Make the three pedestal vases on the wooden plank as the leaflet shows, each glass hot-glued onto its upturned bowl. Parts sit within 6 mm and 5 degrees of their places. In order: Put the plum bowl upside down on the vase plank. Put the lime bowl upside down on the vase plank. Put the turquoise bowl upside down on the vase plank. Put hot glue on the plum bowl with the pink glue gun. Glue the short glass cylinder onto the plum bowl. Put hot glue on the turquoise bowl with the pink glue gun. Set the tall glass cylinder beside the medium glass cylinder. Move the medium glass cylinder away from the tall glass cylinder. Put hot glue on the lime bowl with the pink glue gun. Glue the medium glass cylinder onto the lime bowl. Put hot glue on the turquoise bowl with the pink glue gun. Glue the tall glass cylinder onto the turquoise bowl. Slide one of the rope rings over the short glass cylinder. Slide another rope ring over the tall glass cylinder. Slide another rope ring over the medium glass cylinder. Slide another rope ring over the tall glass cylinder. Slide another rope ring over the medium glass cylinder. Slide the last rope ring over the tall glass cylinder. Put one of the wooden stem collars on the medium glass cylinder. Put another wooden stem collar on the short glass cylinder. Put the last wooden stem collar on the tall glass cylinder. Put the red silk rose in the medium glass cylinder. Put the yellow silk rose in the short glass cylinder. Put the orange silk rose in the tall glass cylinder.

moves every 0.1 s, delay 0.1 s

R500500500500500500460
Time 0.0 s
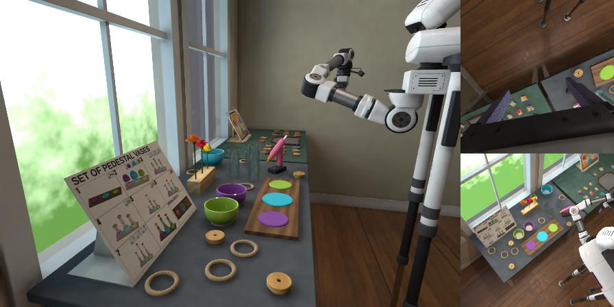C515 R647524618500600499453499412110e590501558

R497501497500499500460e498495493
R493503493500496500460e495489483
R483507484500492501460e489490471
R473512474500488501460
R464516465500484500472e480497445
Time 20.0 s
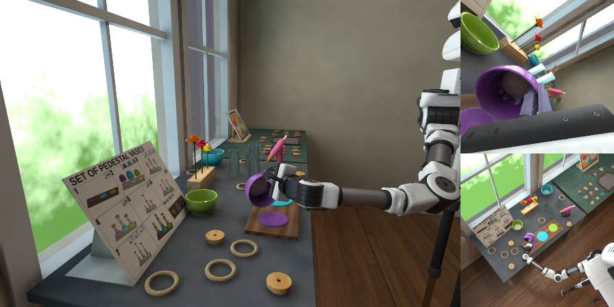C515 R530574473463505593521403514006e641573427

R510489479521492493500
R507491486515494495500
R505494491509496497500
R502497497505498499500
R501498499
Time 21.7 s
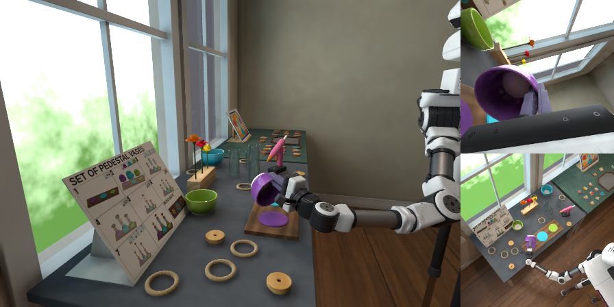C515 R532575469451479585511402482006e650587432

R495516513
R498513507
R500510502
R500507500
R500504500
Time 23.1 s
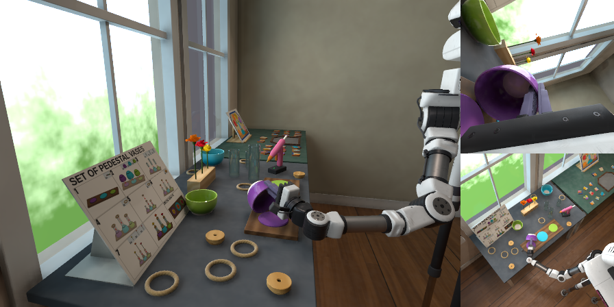C515 R530583475451479585511402482006e648590437

R503504495499500499500
R505505492497500498500
R506507489496500498500
R507509487495500497509
R507510487495500496500
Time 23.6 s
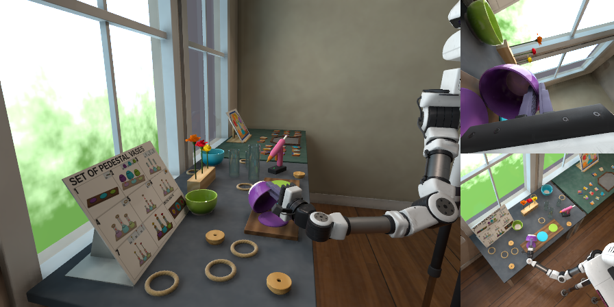C515 R531584473451480585510402483009e650590435

R507511487494500496509
R506511488494501496509
R505510490495501497509
R504509493496500497509
R502507496497500498509
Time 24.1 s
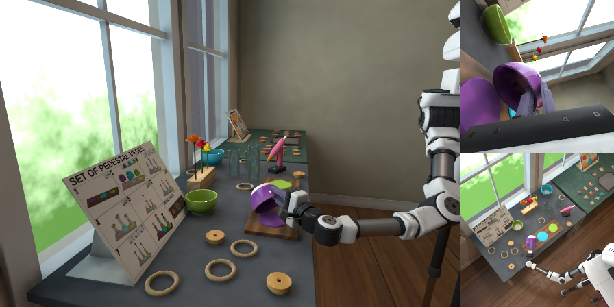C515 R535588467450488586506401490016e652588432

R501505499
R500504500498500498509
hold
R499503501499500499500
R500503501499500499540
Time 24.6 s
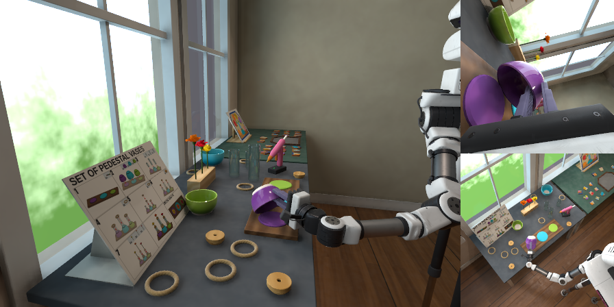C515 R535589465450490586505400492018e653588431

R500503501499500499540
R500500500499500500540
R500500500500500500540
R500500500500500500540
R500500500500500500540
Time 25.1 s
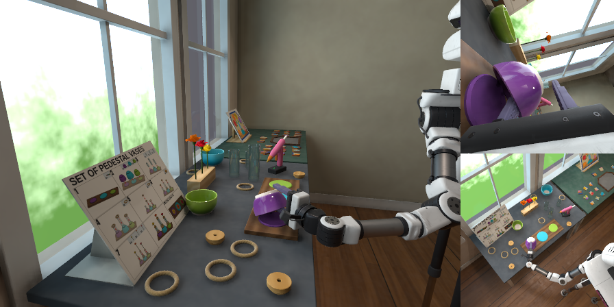C515 R535589466450491586504400493058e654588431

R500500500500500500540
R500500500500500500540
hold
hold
R500500500
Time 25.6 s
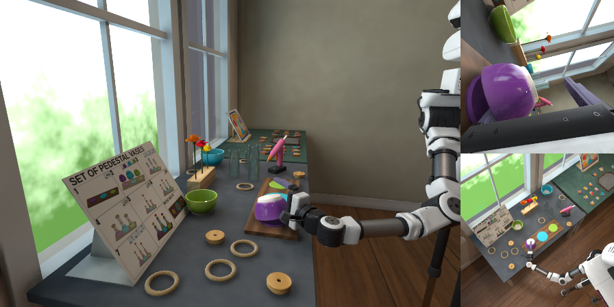C515 R535589466450491586504400493110e654588431

R501501498498500499500
R502503496495500497500
R505505491490500494500
R507507488485500492500
R508509485481500490500
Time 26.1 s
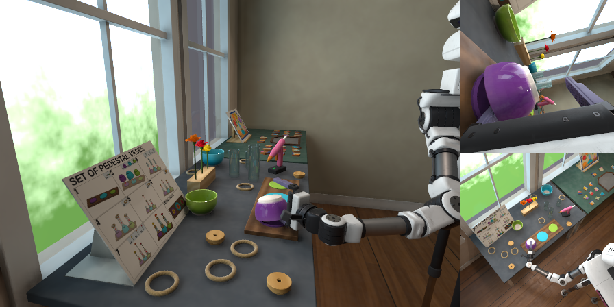C515 R536591464450500587500400499110e655585429

R507510486480500489500
R507509487482500490500
R507507488486500492500
R508501487491500495500
R509495484495500497500
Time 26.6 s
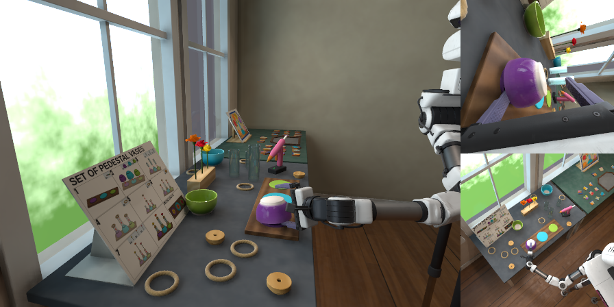C515 R540596458453534581483406529110e658573418

R511488481496500498500
R512484479497500498500
R510484483498500498500
R507488487498500499500
R504493494
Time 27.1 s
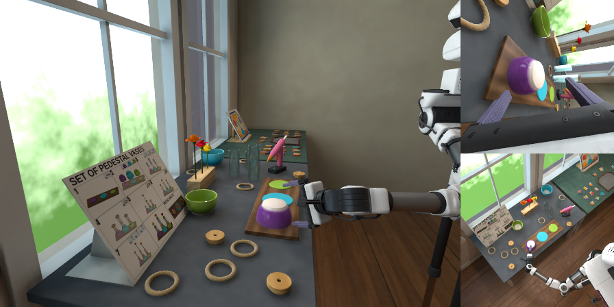C515 R545590448454541579479409535109e662566414

hold
hold
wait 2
R500498501499502499460
R500495503498505499460
R499491508497509499460
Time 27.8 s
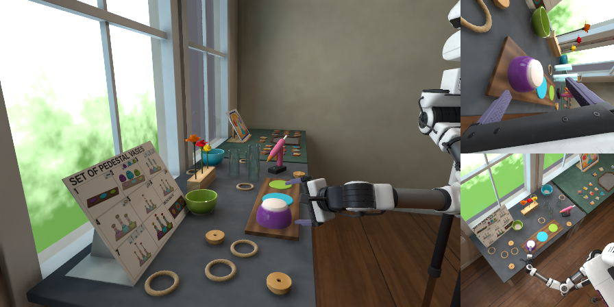C515 R547588447455543578479410537109e663564413

R499489511495513498500
R498488513494515497460
R498489513494514498465
R499492511495511498500
R499495507497507499500
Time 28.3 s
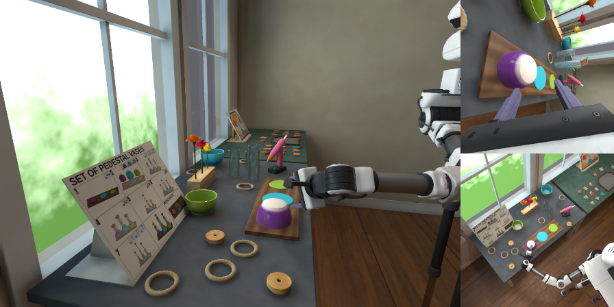C515 R546583452474551582485414549060e651555414

hold
R500499501499501500500
hold
hold
B501500500
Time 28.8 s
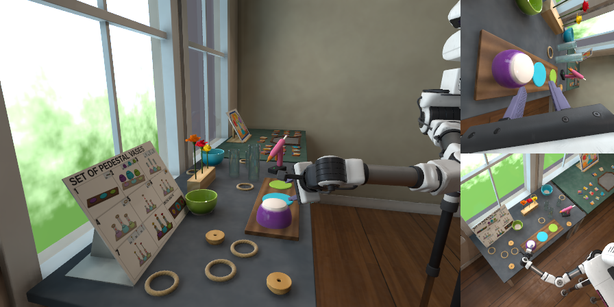C515 R546581454480554582488416552045e647552414

B503505500
B506513500
B510522500
B513530500
B515535501
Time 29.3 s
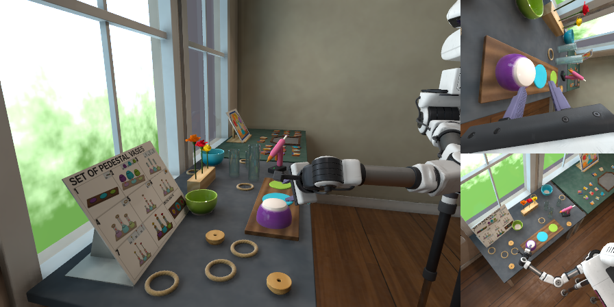C515 R542581451480554582487416552045e643552411

B516537501
B517537500
R500500500 B516534500
B513528500
B509520500
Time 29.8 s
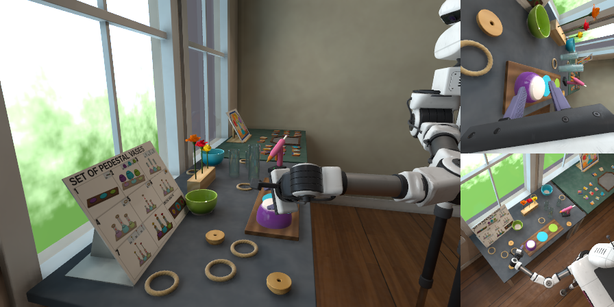C515 R525581438480554582487416552045e627552399

B504511500
hold
hold
hold
hold
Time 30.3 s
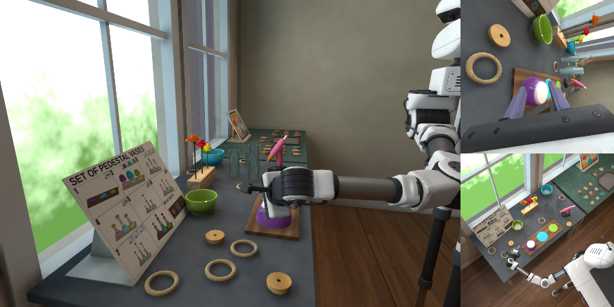C515 R521581434480554582487416552045e623552395

hold
hold
hold
R497501504498499498500
R492502510496497496500
R486503520492494492500
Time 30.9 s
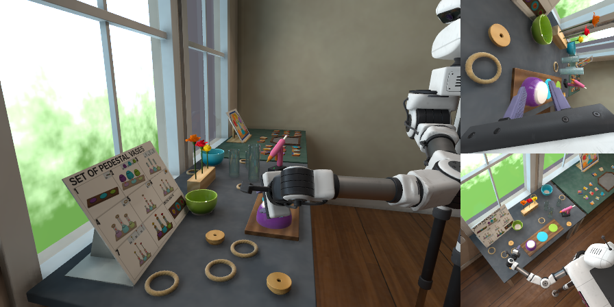C515 R521581434480555581486416553045e622552395

R480505527489491489500
R475505534486488486500
R472506537484485485500
R471506539482484485500
R471506539482483486500
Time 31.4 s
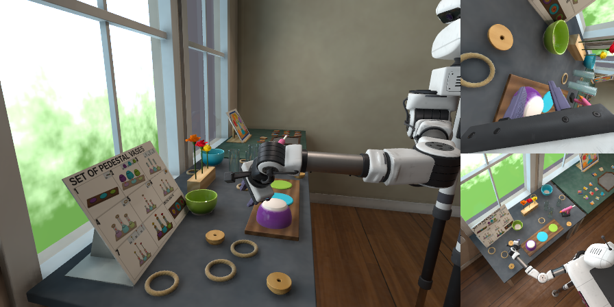C515 R510584448481574564460434564045e611540399

R471505539482482487500
R471504538482481488500
R471504538482481490500
R472504537482481491500
R475504534483482493500
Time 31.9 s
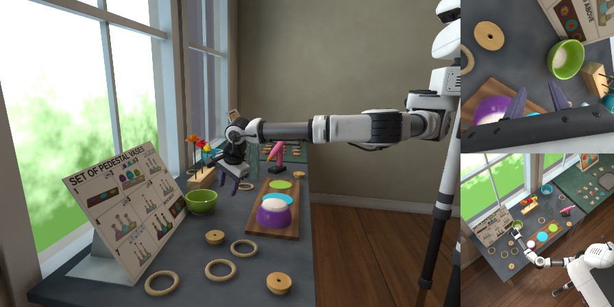C515 R495587468486594531428469562045e588523421

R478502529485484495500
R484502521490488497500
R491501513494493498500
R496501505497497499500
hold
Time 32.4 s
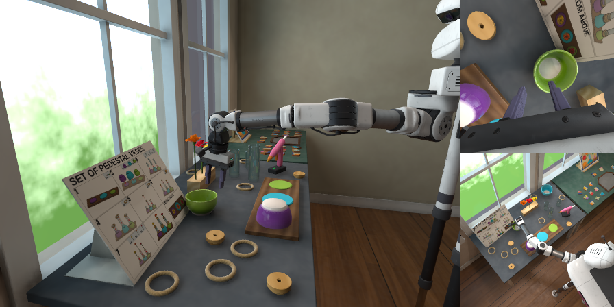C515 R485588481491599506412489547045e575520447

hold
hold
hold
R500503500
R500507500
R500514500
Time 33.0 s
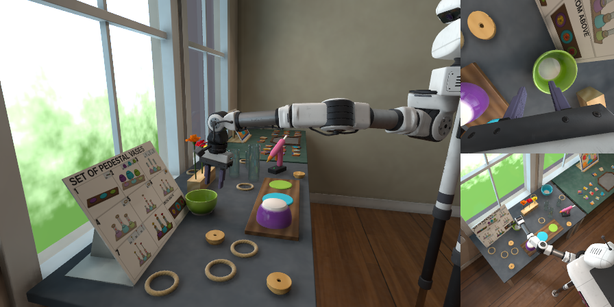C515 R484589481491599505412489546045e575520448

R500520500
R501526501
R501529501
R501527501
R500523500
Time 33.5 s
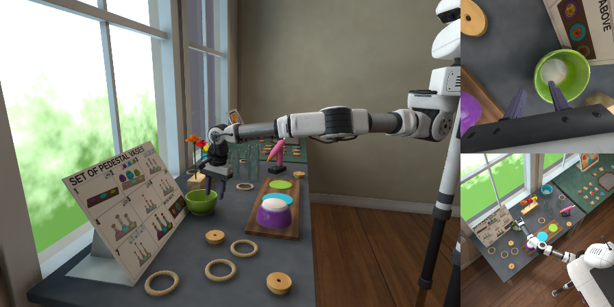C515 R485601481491599505412489546045e574526448

R500516499
R500511499
R500505500
hold
hold
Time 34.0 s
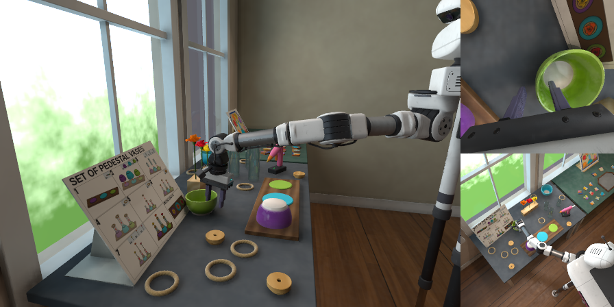C515 R485608481491599505412489546045e574530449

hold
R500499500500500500460
R500500500500500500460
R500500500500500500460
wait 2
R500500500500500500471
hold
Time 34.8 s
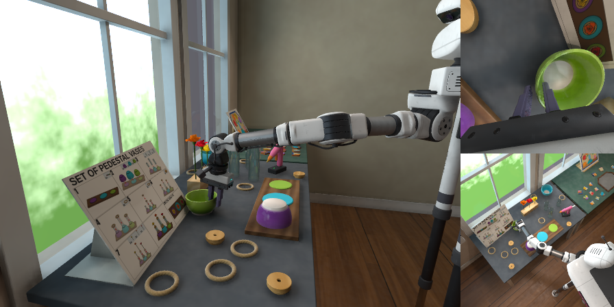C515 R485608481491599505412489546015e574530449

hold
R500499500
R500496500
R500491500
R500481501
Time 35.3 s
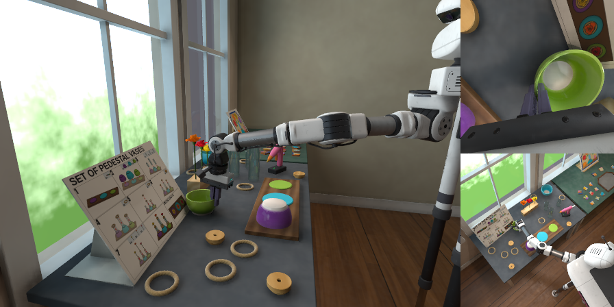C515 R485607481491599505412490546005e574530449

R501474501502499501500
R505469504506496501500
R509469509511493501500
R513472515517490501500
R516476518521487501500
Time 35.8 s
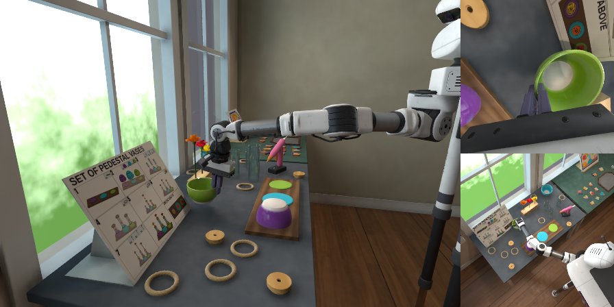C515 R487595483490599512410486541005e576523443

R519477520524486500500
R520477522526486498500
R520477522527486497500
R520477522528487496500
R521477522528488494500
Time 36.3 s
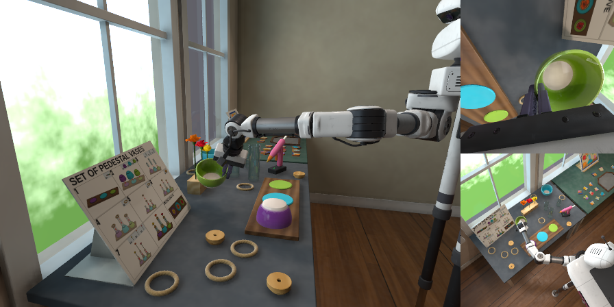C515 R496583494483586548403476509005e586524424

R521477521528488493500
R521479521527489492500
R521481521528491492500
R523486522528493491500
R524491522528494490500
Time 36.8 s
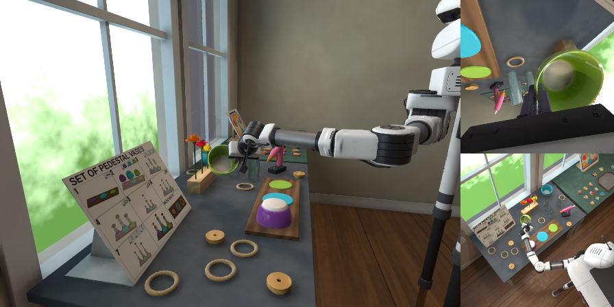C515 R507572506479557580402492480005e596536411

R525495522528495489500e520554495
R525498522527496488500e521558501
R525499521526496488500
R525499521525494487500
R525500520522490487500
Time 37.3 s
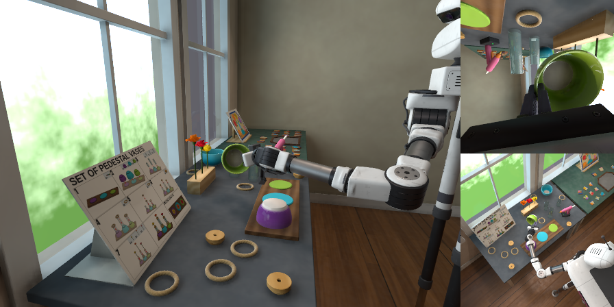C515 R519569518477517596406524474005e607562409

R525500519519487487500
R524500517516483486500
R523501517515480486500
R523501516515479486500
R522501515516479487500
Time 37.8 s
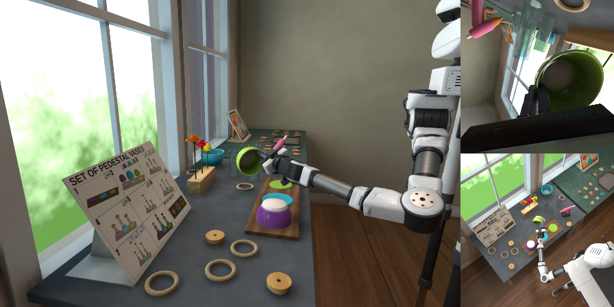C515 R532569527453494588425556464005e619575407

R522502514516479488500
R523504514517479489500e511540525
R523505514519480490500
R523505513520480491500
R523505513520480492500e536561561
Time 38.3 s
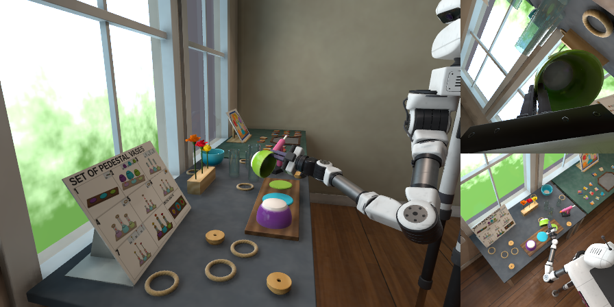C515 R544570535422485560456581462005e625590416

R524505513521480493500e536552565
R524506513522480495500e535542567
R524505513522480497500e531532565
R523505513520482499500
R520504511517485499500
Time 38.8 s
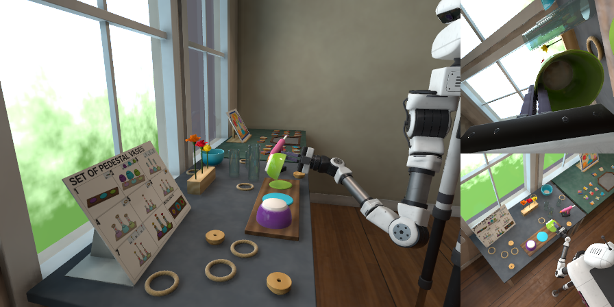C515 R556573541404480521477596484005e642615449

R514503508512489500500
R510501505508493501500
R505500502504497501500
hold
hold
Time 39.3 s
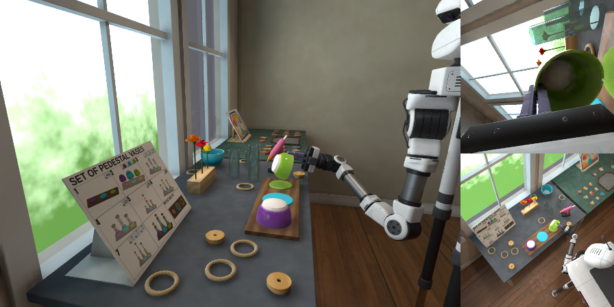C515 R563574545402479500479598500005e649620465

hold
hold
R496500500
R491501499
R483503498
R475505498
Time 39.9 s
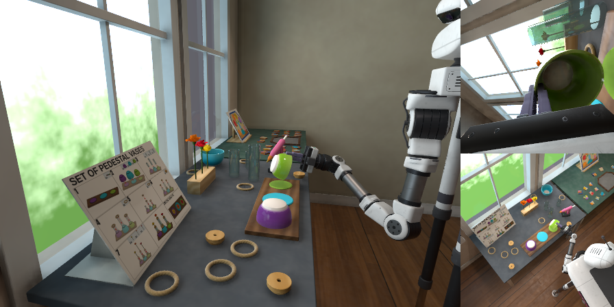C515 R560575545402479500479598500005e649620466

R469506498
R467507497
R471509497
R477510497
R486510498
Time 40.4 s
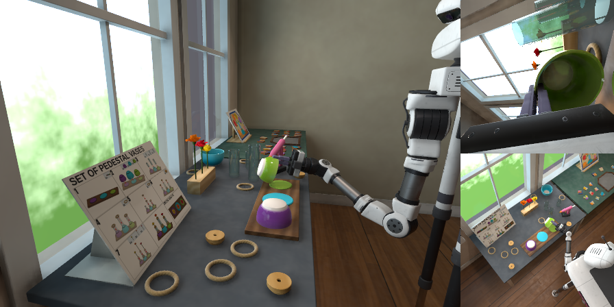C515 R545579543402479500479598500005e652620472

R493509499
R498507500
R500504500
R500504500
hold
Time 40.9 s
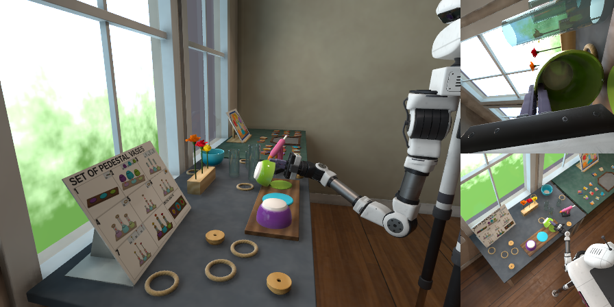C515 R543582543402478500478598500005e652620473

hold
R499504500500499499509
hold
hold
hold
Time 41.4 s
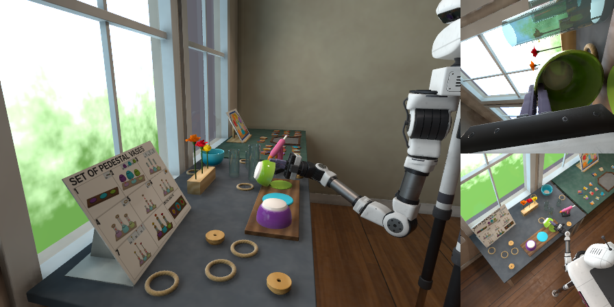C515 R543582543403478500478597500005e652620474

R500504500
R502504500500500498500
R505506500499500497500
R508507500499500496500
R511509500500500495509
